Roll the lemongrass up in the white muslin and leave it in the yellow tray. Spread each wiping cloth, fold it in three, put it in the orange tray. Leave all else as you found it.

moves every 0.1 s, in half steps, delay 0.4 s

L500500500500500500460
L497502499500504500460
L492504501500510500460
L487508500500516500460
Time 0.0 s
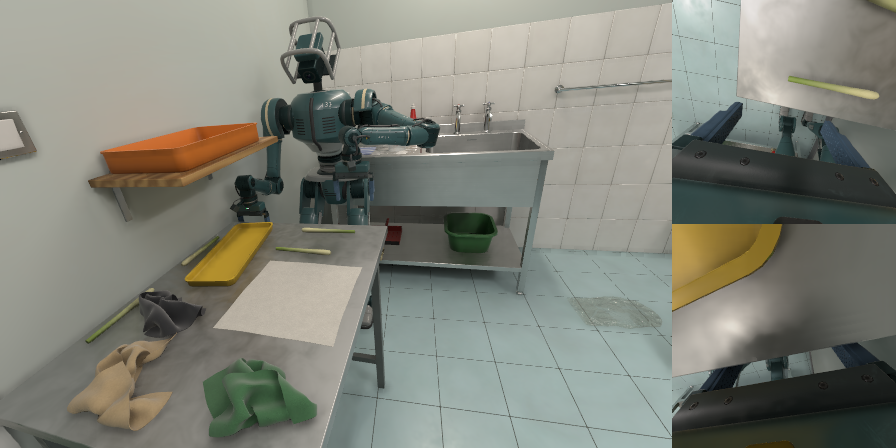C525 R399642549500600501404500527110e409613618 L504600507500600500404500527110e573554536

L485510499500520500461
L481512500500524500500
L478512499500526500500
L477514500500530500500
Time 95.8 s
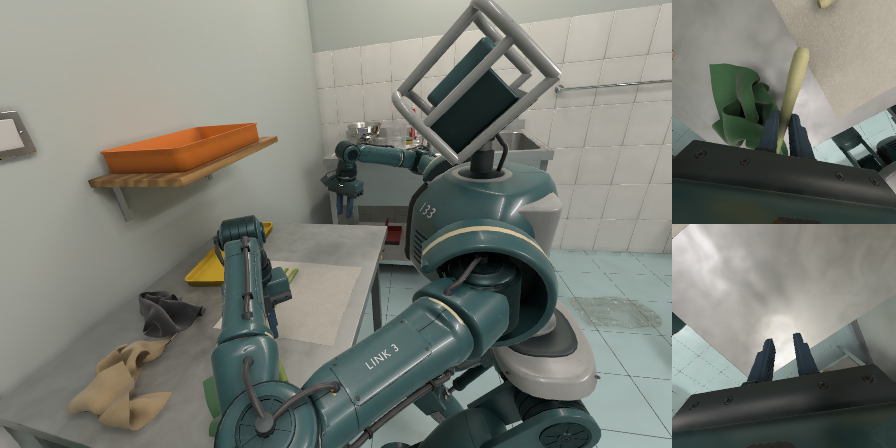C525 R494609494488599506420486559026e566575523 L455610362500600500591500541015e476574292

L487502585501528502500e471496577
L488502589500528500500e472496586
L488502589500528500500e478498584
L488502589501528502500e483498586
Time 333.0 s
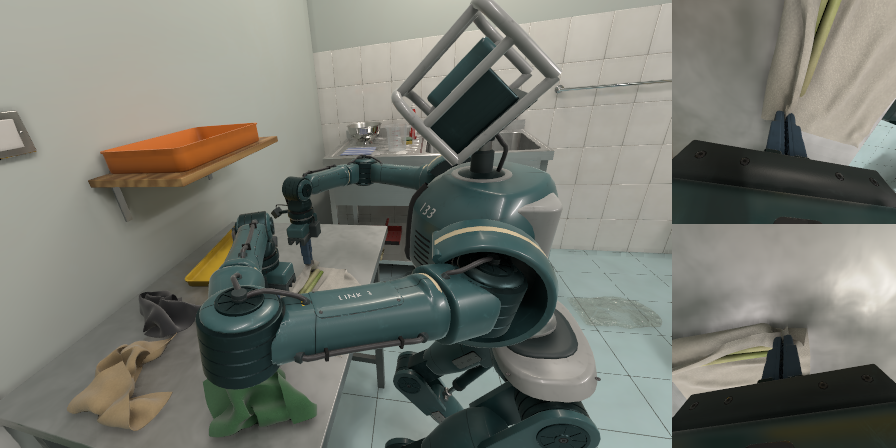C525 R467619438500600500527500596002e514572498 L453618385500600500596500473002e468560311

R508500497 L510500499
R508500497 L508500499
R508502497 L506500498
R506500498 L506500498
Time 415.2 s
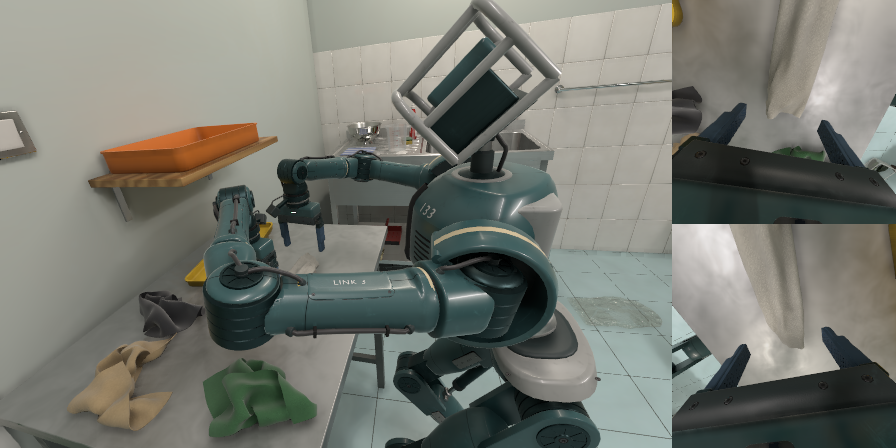C525 R465608440500600500409500541100e513569497 L443607395500600500591500458100e465559323

R501560508500498500500 L501558496
R501554502 L499550498
R500542500 L500540500
R500524500 L500522500
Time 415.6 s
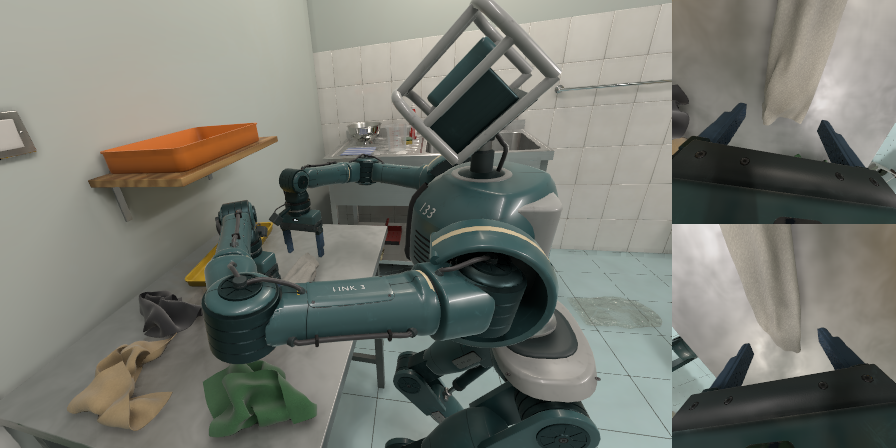C525 R465618445500600499408500539090e516574501 L443618393500600500592500461100e465564320

hold
R500500500
hold
R500500500500500500460 L500498500500500500460
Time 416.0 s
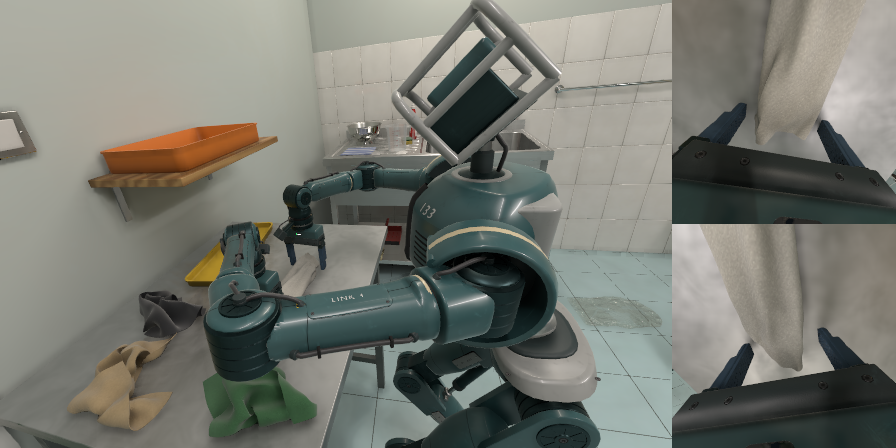C525 R465628446500600499408501538090e517579501 L443627392501600501592500461100e464568320

R500500500500500500460 L500498500500500500460
R500500500500500500460 L500500500500500500460
R500500500500500500460 L500500500500500500460
R500500500500500500460 L500500500500500500460
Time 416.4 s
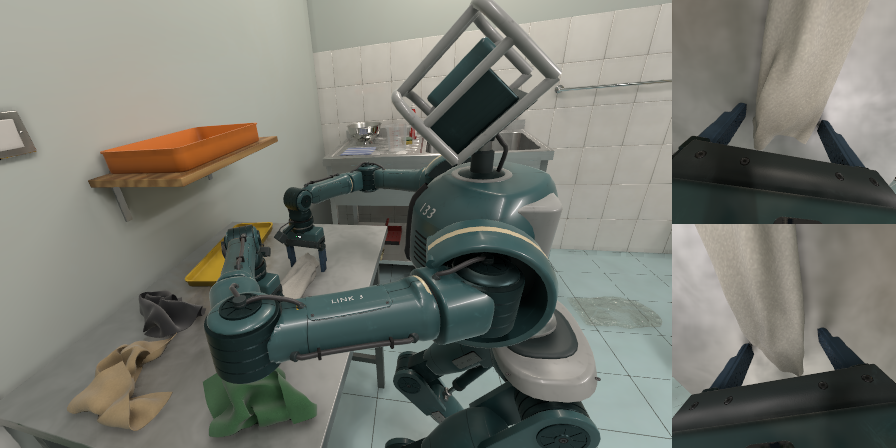C525 R465628446500600499408501538088e517579501 L443628392500600501592500461097e464568320

R500500500500500500460 L500500500500500500490
R500500500500500500460 L500500500500500500490
R500500500500500500490 L500500500500500500490
R500500500500500500490 L500500500500500500490
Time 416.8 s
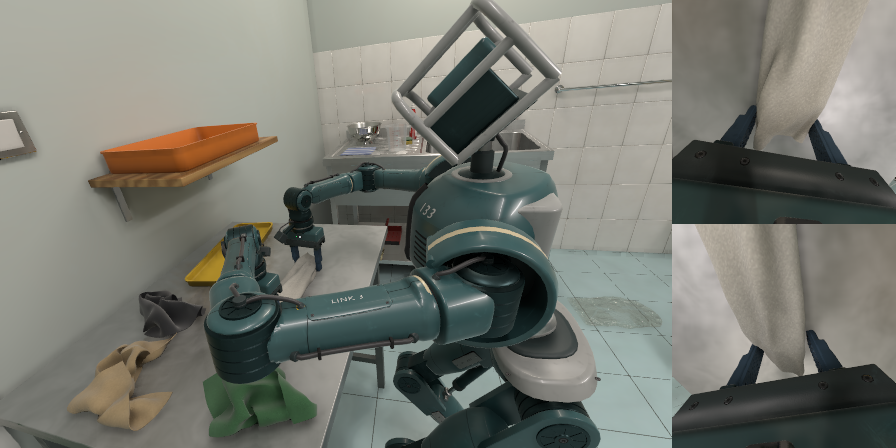C525 R465628446500600499408501538052e517579501 L443627392500600501592500461061e464568320

R500500500500500500490 L500500500500500500490
R500500500500500500490 L500500500500500500490
R500500500500500500490 L500500500500500500490
R500500500500500500490 L500500500500500500490
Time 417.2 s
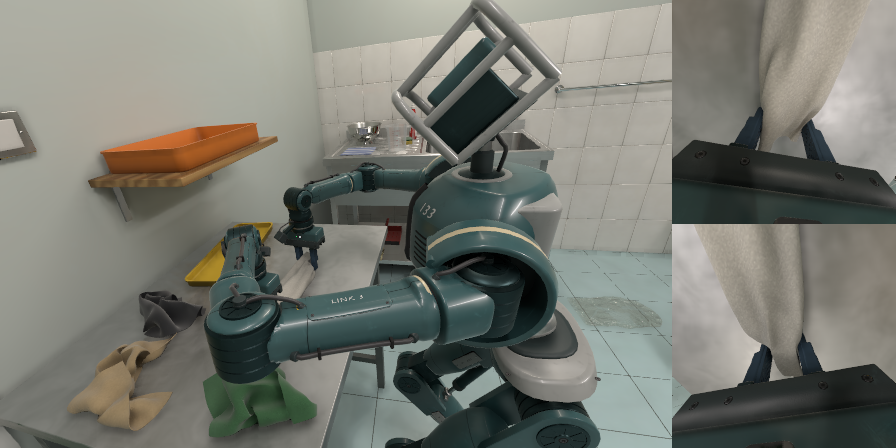C525 R465628446500600499408501538032e517579501 L443627392500600501592500461046e464568320

R500500500500500500493 L500500500500500500490
R500500500500500500494 L498500501500500500490
L498500501500500500490
L500500500500500500490
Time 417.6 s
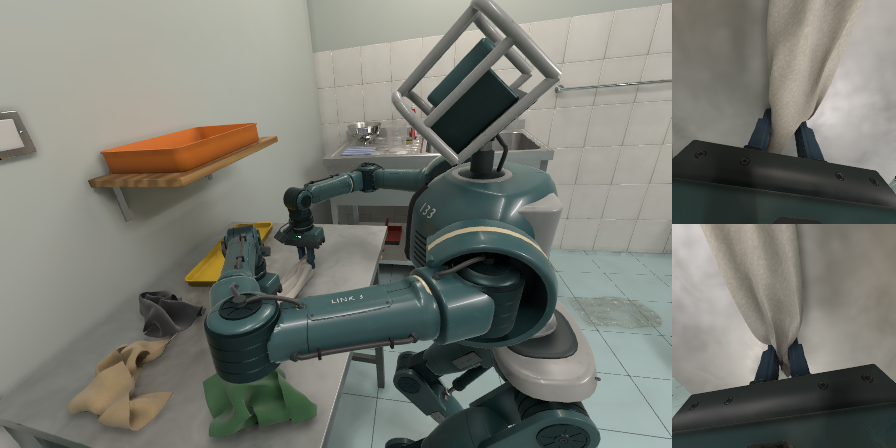C525 R465628446500600499408501538013e517579501 L443627392500600501592500461027e464568320

L500500500500500500490
L500500500500500500491
hold
hold
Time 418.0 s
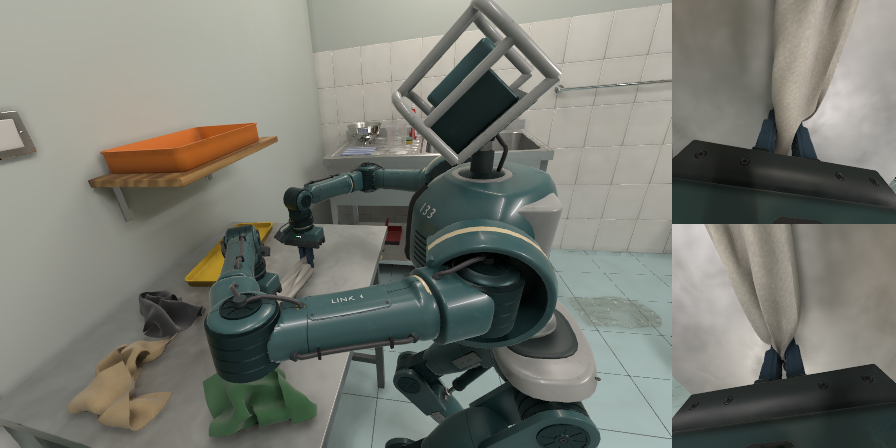C525 R465628446500600499408501538007e517579501 L443627392500600501592500461019e464568320

hold
hold
hold
hold
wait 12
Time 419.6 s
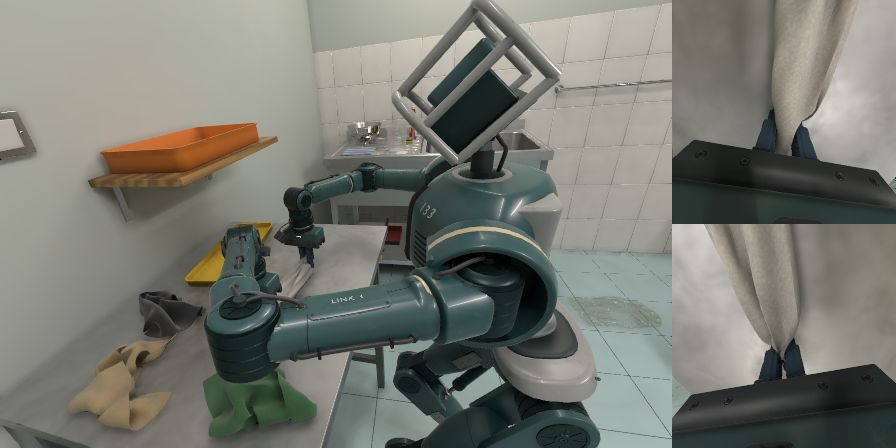C525 R465628446500600499408501538007e517579501 L443627392500600501592500461019e464568320

hold
hold
hold
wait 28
R500496500 L500496500
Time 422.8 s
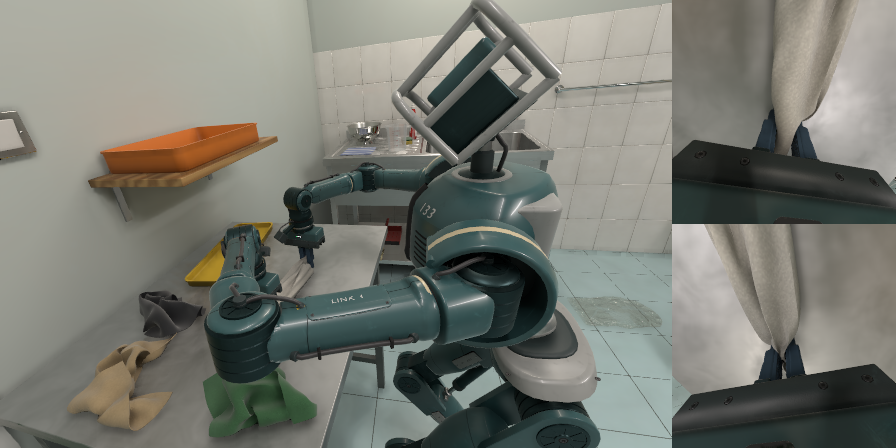C525 R465628446500600499408501538007e517579501 L443627392500600501592500461019e464568320

R500492500 L500492500
R500486500 L500488500498500501500
R500484500 L500486500
R499482498 L500482500
R499480498 L500480500
R498480501501500502500 L500480500501498502500
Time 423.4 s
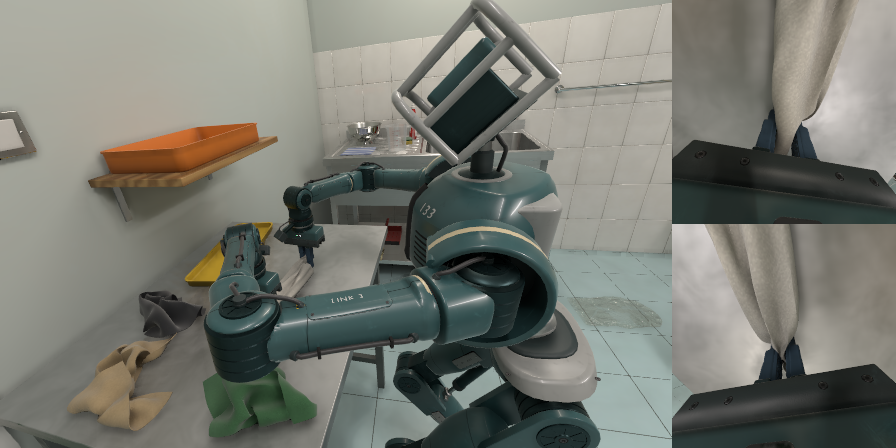C525 R465627446500600499408501538007e517578501 L443626392500600500592500461019e464567320

R497480503 L501482502
R496482506503498503500 L499482503501498504500
R494482506504498505500 L499482504502498506500
R493484504502496506500 L499484504502498506500
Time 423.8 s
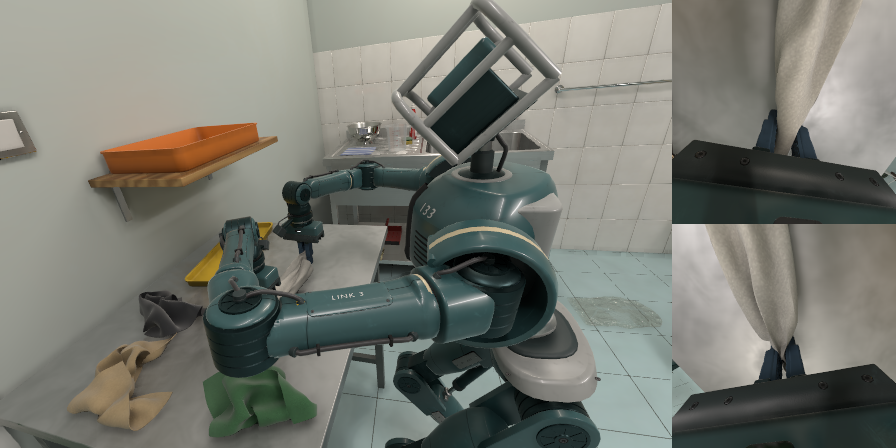C525 R465623446500600500408500538007e516576501 L443622392500600500592500462019e465566320

R494484506503496508500e503486503 L499486504502496506500
R492486507503496508500e504482505 L498486505502496506500
R492486507503498508500e504488505 L498486505503496508500e502486499
R492486509502498506500 L499486504503496508500e502486499
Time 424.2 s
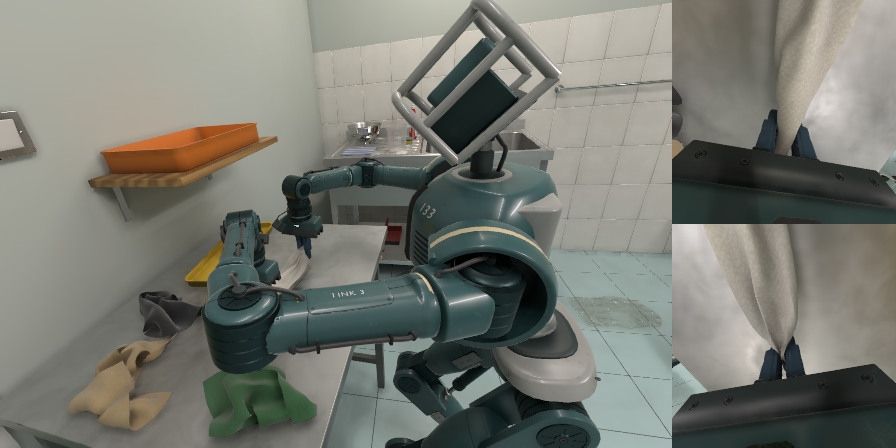C525 R464619447497600501407496537007e517575501 L443618393496600501593504463019e465564320

R492484509502496506500 L498482505503496508500
R492488507502496506500 L499488503504498505500
R493488504502498506500 L499490503503498503500
R495490504502498506500 L499492503501498504500
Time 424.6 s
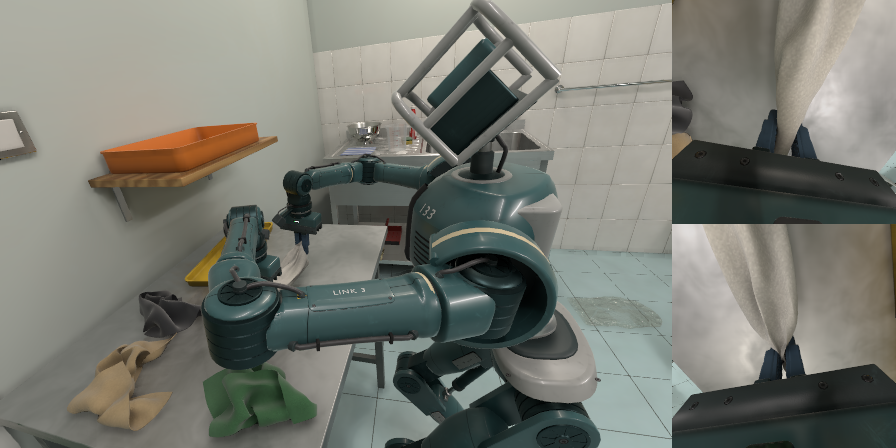C525 R462616448491600503407491535007e517572502 L442615394491600502594509466019e465561320

R497494503 L499492503
R499496503 L501496502501498502500
hold
R500500500 L500500500
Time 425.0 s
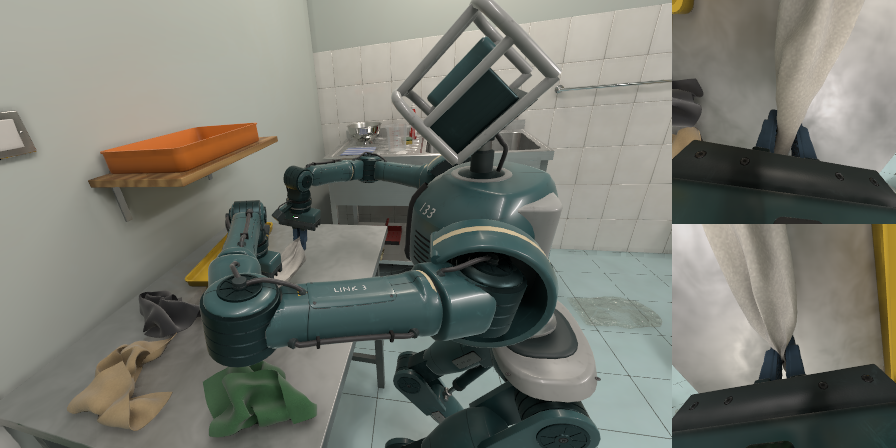C525 R460614450487599504406487532007e518571502 L442613395487599504594513468019e465560319

hold
hold
R500500500
hold
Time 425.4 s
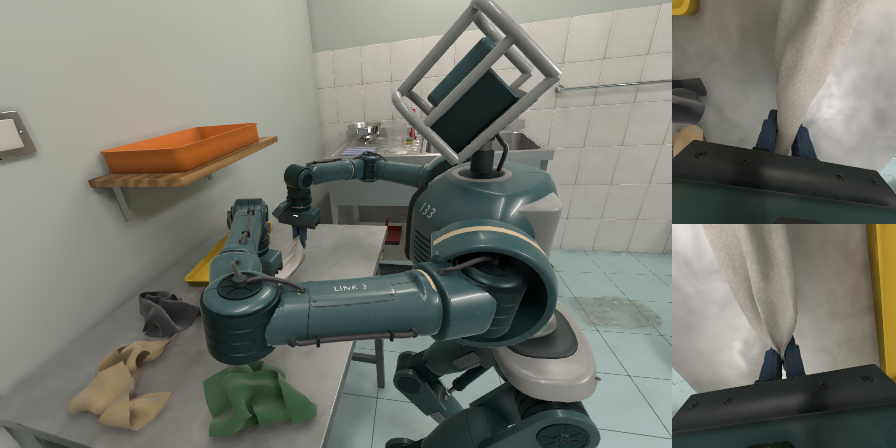C525 R460613450487599504406486532007e518571502 L442613395487599504594514469019e465560319

hold
hold
hold
hold
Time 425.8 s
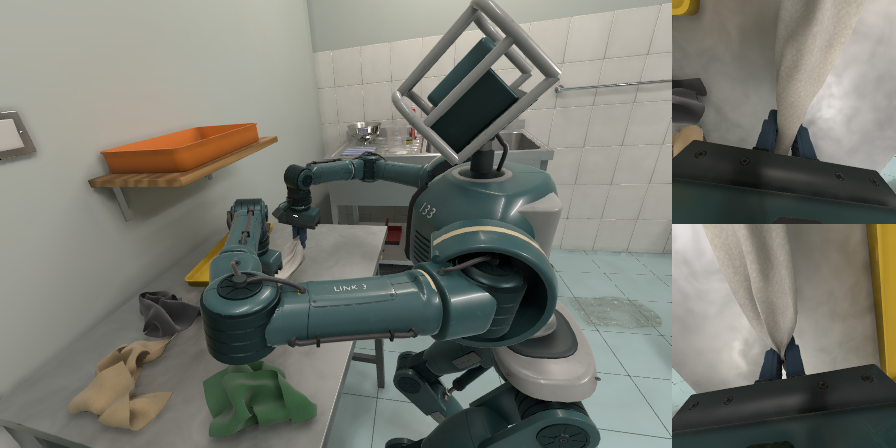C525 R460613450487599504406486532007e518571502 L442613395487599504594514469019e465560319

hold
hold
hold
hold
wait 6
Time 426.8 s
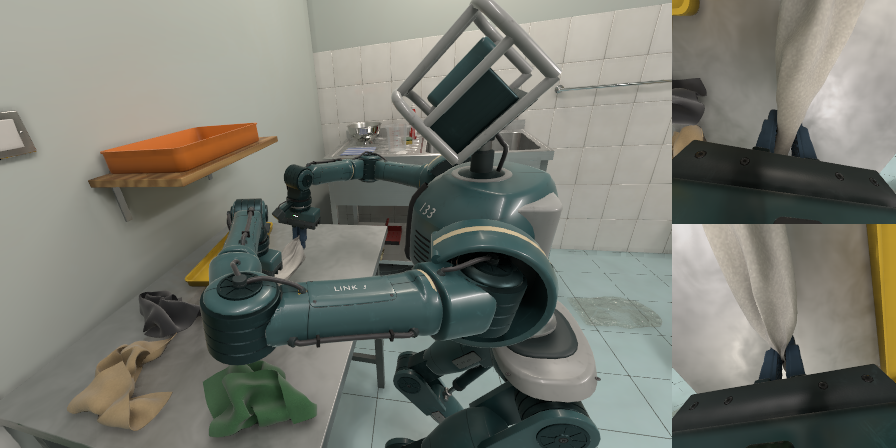C525 R460613450487599504406486532007e518571502 L442613395487599504594514469019e465560319

hold
hold
hold
hold
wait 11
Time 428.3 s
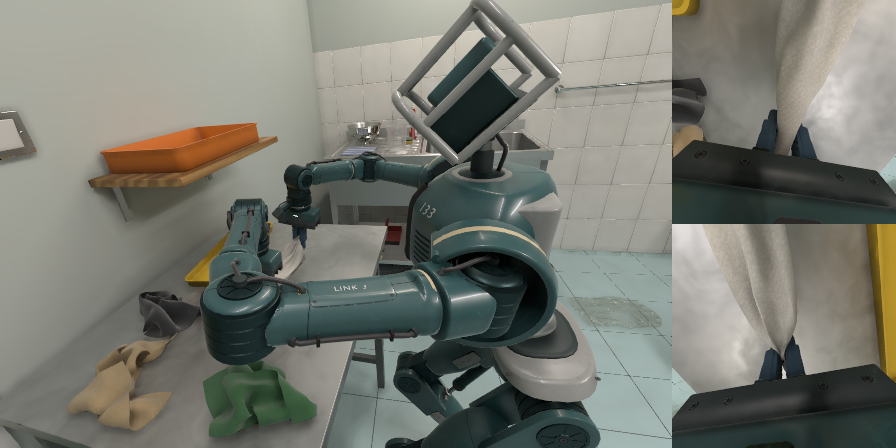C525 R460613450487599504406486532007e518571502 L442613395487599504594514469018e465560319

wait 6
B501499500
B503498500
B504497500
B505496499
B506496499
B507495500
B508494500
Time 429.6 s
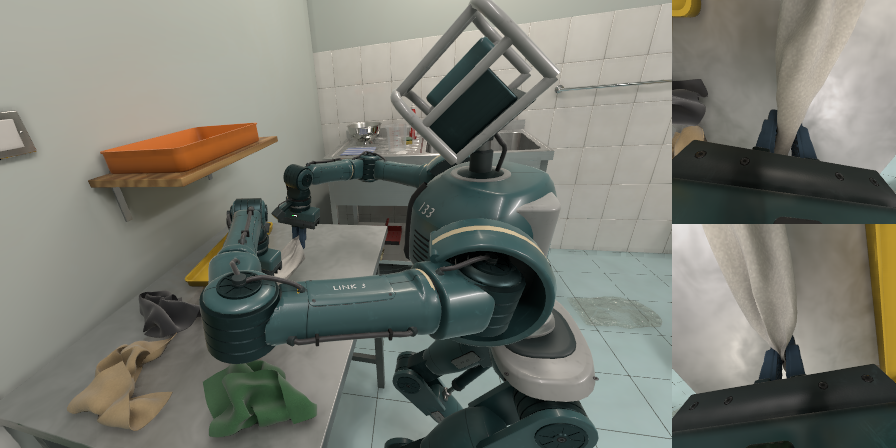C525 R459613451487599504406486532007e517571503 L441613396487599504594514469018e465560320

B508494499
B508494499
B508494499
B508494500
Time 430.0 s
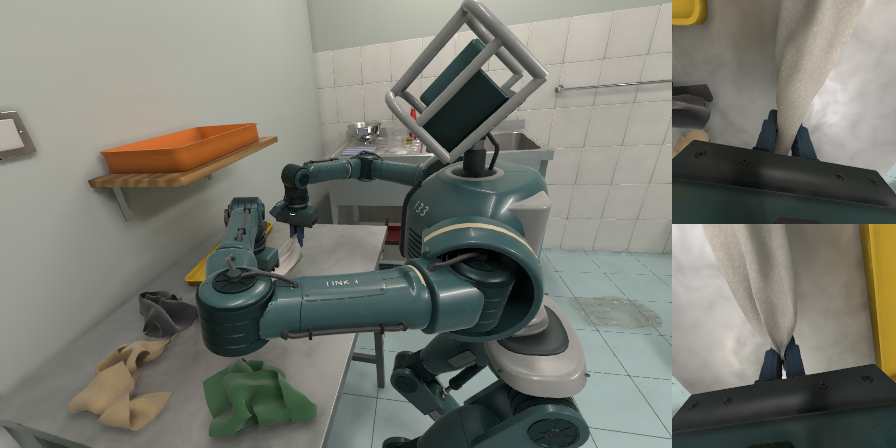C525 R457613454487599504406486532007e515571506 L439613399487599504594514469018e462560323

B508494500
B507495500
B506495499
B505496499
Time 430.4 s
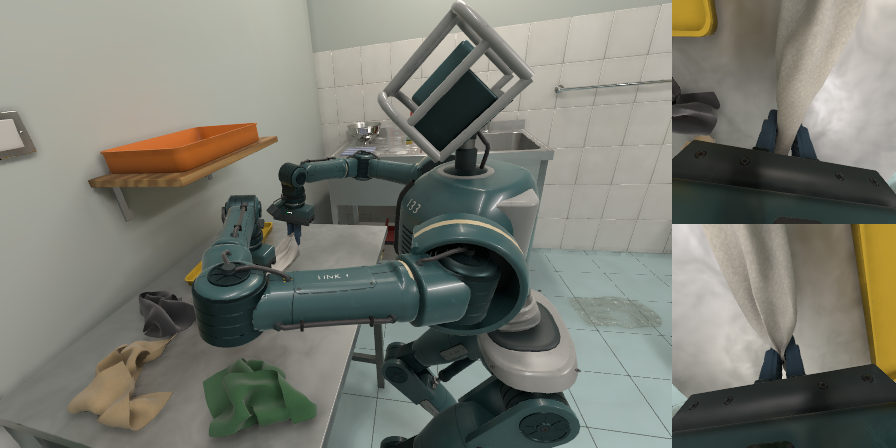C525 R455613458487599504406486533007e513571510 L436613403487599504594514469018e459560327

B505497499
B504498500
hold
hold
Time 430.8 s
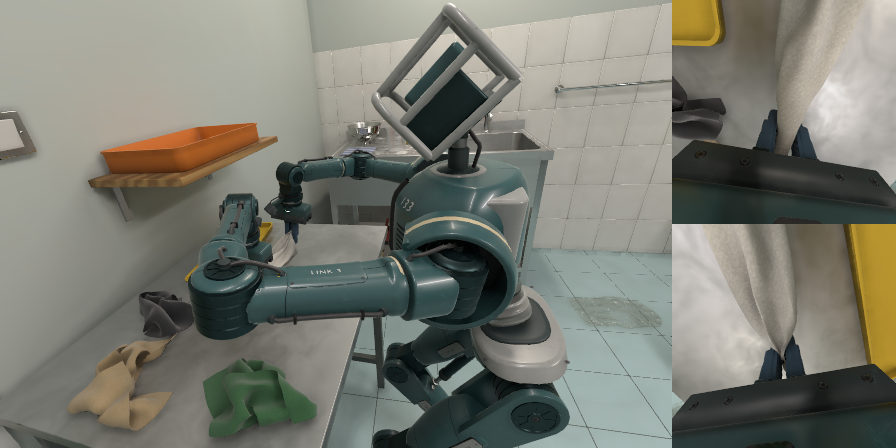C525 R453613461487599504407486533007e511571513 L434613406487599504594514468018e457560330

B502498500
B504496500
B506496499
B505497499
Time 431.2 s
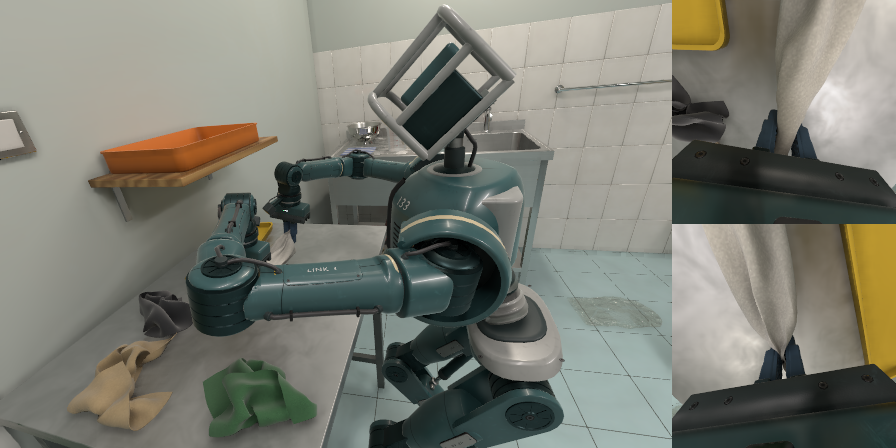C525 R452613461487599504407486533007e510571513 L433613407487599504594514468018e456560330

hold
hold
hold
hold
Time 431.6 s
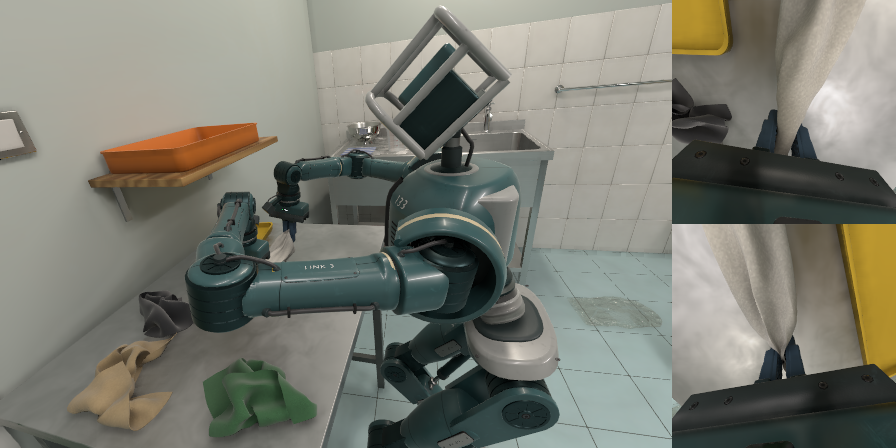C525 R450613463487599504407486533007e509571515 L432613409487599504594514468018e455560333

hold
hold
hold
hold
hold
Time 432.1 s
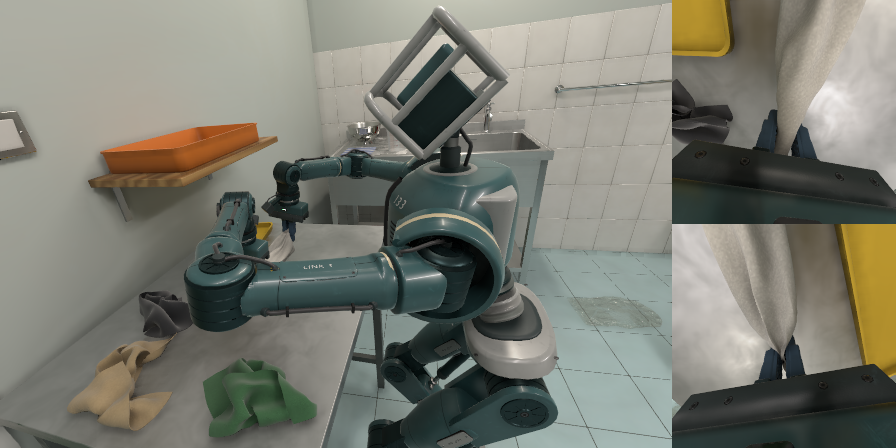C525 R450613463487599504407486533007e509571515 L432613409487599504594514468018e455560333

hold
hold
hold
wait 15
R492498509501498504500 L496498508501498504500
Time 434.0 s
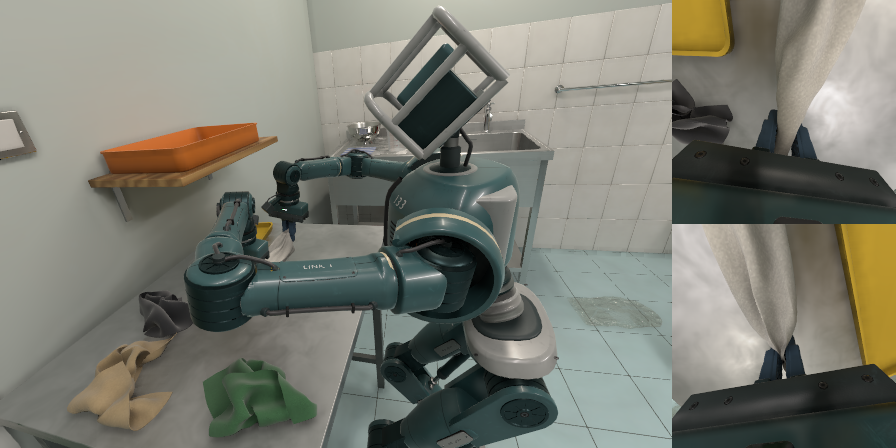C525 R450613463487599504407486533007e509571515 L432613409487599504594514468019e455560333

R483498518503496509500 L490498514503498508500
R477496525505496513500 L486496520504496511500
R474496528505496513500 L483496525505494513500
R467496534506494517500 L481496530504494518500
R464496538505492520500 L479494531505494520500
R461494541505492521500 L477494533506494519500
R460492543508492523500 L476494536507492521500
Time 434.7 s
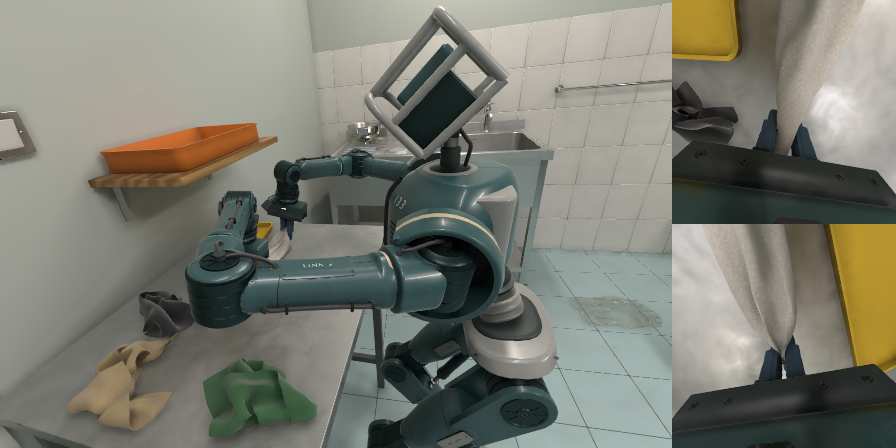C525 R447613467480598506407479530007e511571517 L429612412480598506593520471018e454560335

R458492544508492523500 L475494538505492521500
R458494544507492521500 L475492538505494521500
R459496546504494518500 L471494539506494517500
R457498546503494514500 L468498543505494515500
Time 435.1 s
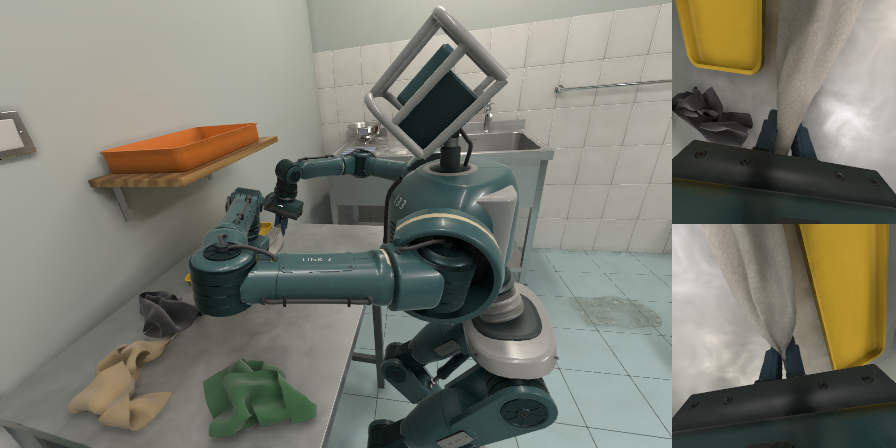C525 R439612475466594508409465524007e514572520 L425611419467594508591534476018e454559340

R457498548502494512500 L465500546502494512500
R457500548503496509500e503498503 L466500548502494512500e504498554
R457500548501496510500 L464500548502494512500e506498555
R457498548501496510500 L464500548504496511500
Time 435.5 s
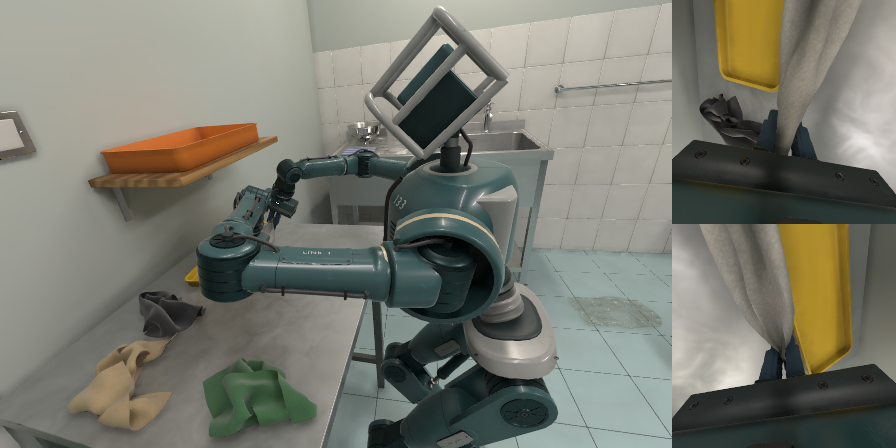C525 R429611485453588509414452518007e517573522 L419610427454588509586547482018e453559348

R457500548501496510500 L466502548503496509500
R457500546503496509500 L466500548501496510500
R459506541503496508500 L466506543501496508500
R462510536502496506490 L467512534
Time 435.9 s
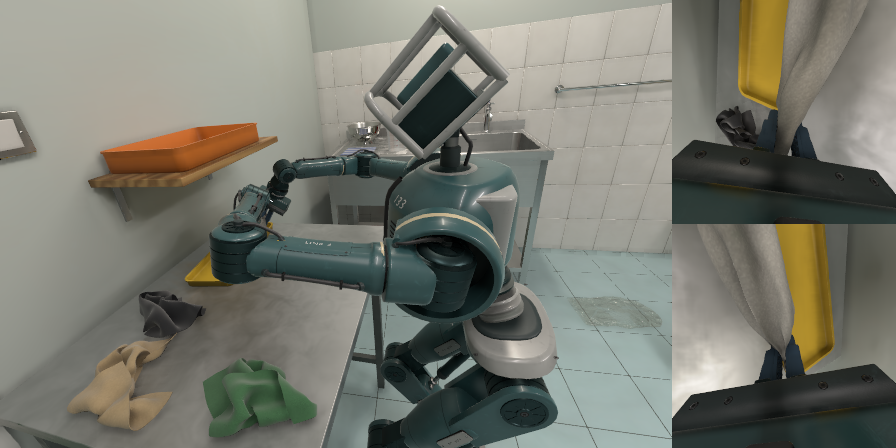C525 R420611495446584508417446514006e517574522 L411610437446584508583554486018e454559360

R467516526 L470518525503498501500
R472520518 L474518517
R479518513500500500500 L479516513500500500500
R484514510 L484514510
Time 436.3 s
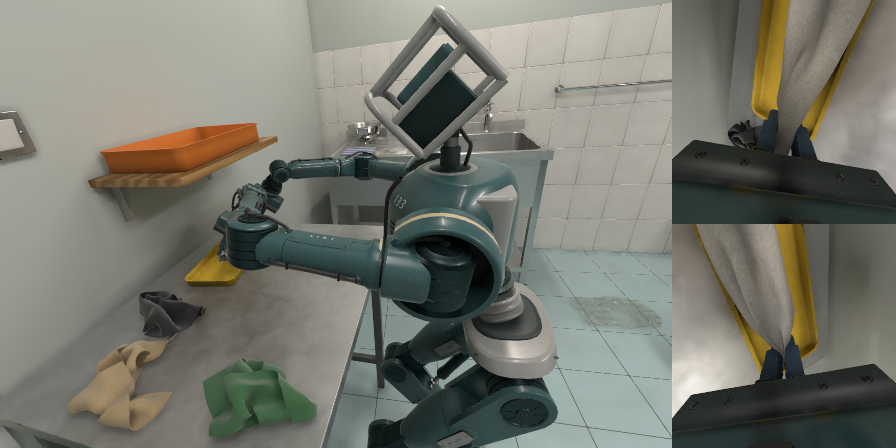C525 R411612504442581508420441510006e515575520 L403611447441581507580559489018e457563372

R491506505
R497502503500500500500 L498502501
hold
L500500500
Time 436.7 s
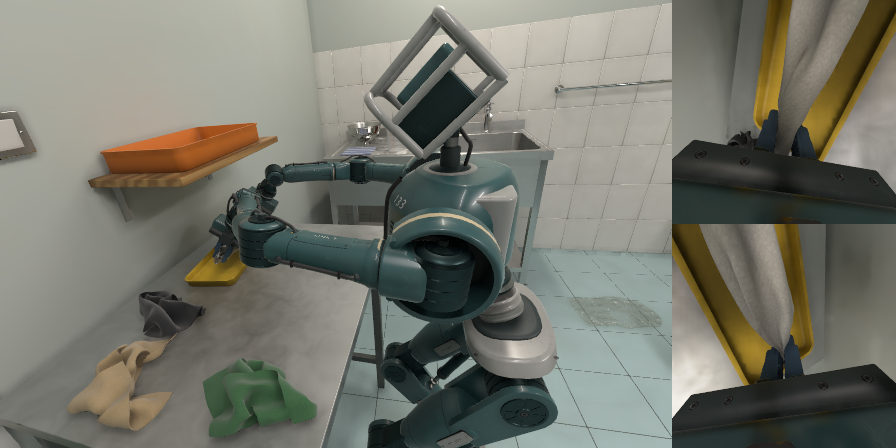C525 R405616508441581507420441510005e511577517 L398615451441581507580559490018e459566377

hold
hold
hold
hold
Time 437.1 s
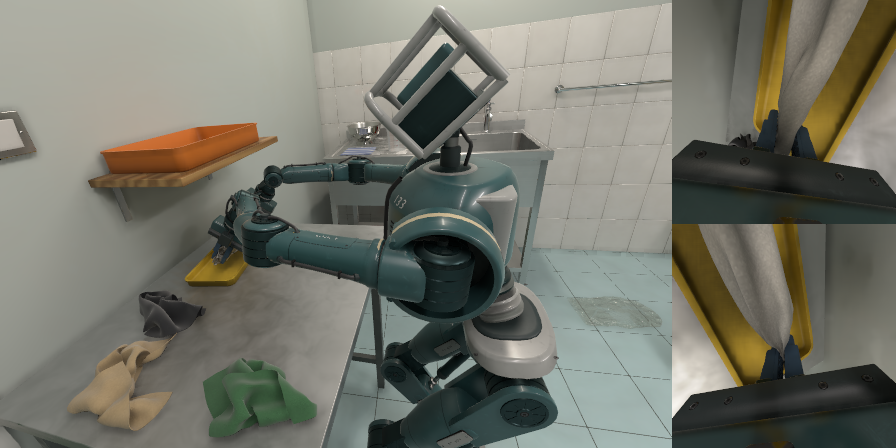C525 R404617509441581507420441510005e511577517 L397616451441581507580559490018e459566377

L499498503
hold
hold
L499500498500498500500
